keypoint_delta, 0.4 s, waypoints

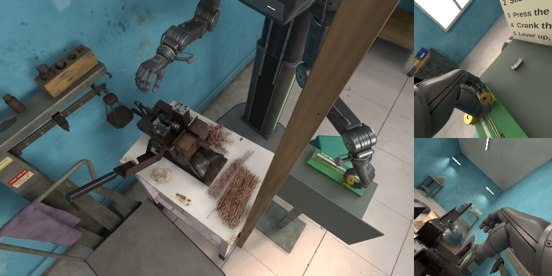R -202 639 557, -35 74 -57, -39 -67 -63, 35, tips 12 15 105, 18 63 106, 3 63 105, -10 64 102, -23 65 92. L 487 845 309, -7 99 8, -68 -11 72, 19, tips 15 -23 104, 20 -54 105, 5 -54 104, -8 -34 52, -17 -33 47. Base. Camera 925, -2 87 50, 100 2 0

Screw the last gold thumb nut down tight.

R501500499501503502497497497t500499500i500501500m500500500r500500500l500500500 L488500497557501500490498511t498482494i499509497m500505498r500500497l500500498 B500500500
